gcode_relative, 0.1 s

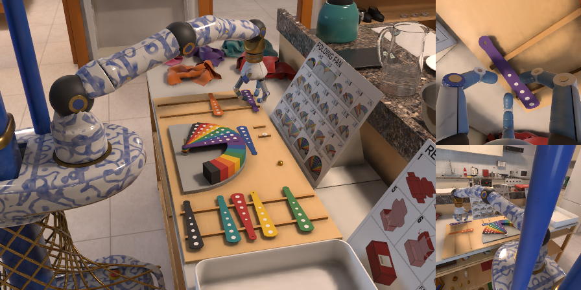R 633 303 825, 1 0 -100, -45 89 -1, 41, tips 0 -28 133, 25 14 133, -25 14 133. Base. Camera 216 -1170 1573, 16 84 -52, 98 -20 -2

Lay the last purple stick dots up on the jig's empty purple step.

G91 G1 X0.2 Y-0.1 Z-2.5 A0.0 B0.0 C0.0 S40.6
